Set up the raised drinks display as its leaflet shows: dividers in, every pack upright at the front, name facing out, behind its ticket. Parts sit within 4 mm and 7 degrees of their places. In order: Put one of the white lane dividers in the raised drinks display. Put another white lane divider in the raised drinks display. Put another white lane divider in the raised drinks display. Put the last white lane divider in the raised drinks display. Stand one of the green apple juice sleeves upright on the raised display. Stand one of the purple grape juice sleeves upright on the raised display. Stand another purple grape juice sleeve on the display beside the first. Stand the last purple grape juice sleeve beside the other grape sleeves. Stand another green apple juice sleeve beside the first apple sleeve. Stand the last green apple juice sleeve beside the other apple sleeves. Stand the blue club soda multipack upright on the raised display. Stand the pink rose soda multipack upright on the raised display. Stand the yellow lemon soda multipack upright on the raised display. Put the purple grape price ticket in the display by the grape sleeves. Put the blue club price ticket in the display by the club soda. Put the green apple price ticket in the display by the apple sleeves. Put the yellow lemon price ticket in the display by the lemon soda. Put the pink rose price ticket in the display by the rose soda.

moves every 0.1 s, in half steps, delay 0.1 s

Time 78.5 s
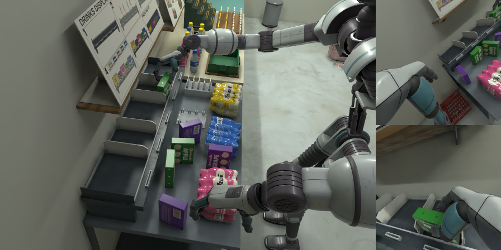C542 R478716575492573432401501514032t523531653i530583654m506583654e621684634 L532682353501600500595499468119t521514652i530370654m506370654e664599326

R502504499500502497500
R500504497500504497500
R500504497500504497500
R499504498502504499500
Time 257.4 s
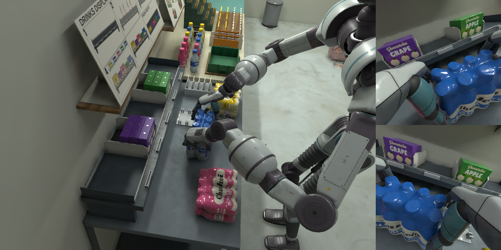C542 R532748535492596473403499524070t521495653i521616655m508555593e637697632 L522749489506596528597501476070t522503653i522381656m508446593e613704374

Ri500496500 Lt501470501i501528502m500501496
Ri500495500 Lt501460499i502538501
Lt502461498m500500496
Rt500504501 Lt502461498m500500496
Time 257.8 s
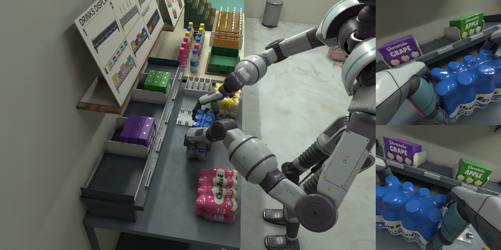C542 R532748535492596473403499524069t521494653i521612655m508555593e637697632 L522749489506596528597501476061t521499654i521389657m508446589e613704374

Rt500520502i501482500m500500497 L498500501m500500496
Rt501535502i503468499m500499496 Lm500500496
Rt502540500i504461496 Lm500500496
Rm500500496
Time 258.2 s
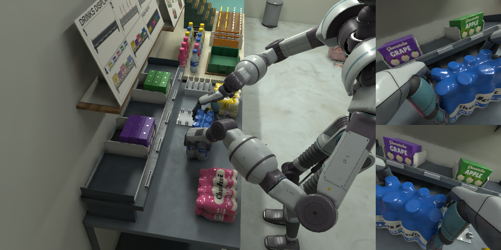C542 R532748535492596473403499524064t521498654i521610655m508554590e637697632 L522749489506596528597501476061t521499654i521389657m508446584e613704374

Rt502539499i505461495m500500496 Lm500500496
R500500500m500500496
Rm500500496
Lm500498498
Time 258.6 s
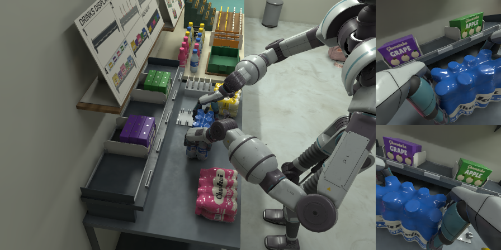C542 R532748535492596473403499524063t521498654i522610655m508554585e637697632 L522749489506596528597501476061t521499654i521389657m508446580e613704374

Ri504461495m500500496
R498500494 L500500507
R496500483m500501497 L501500516
R496500476 L504500524
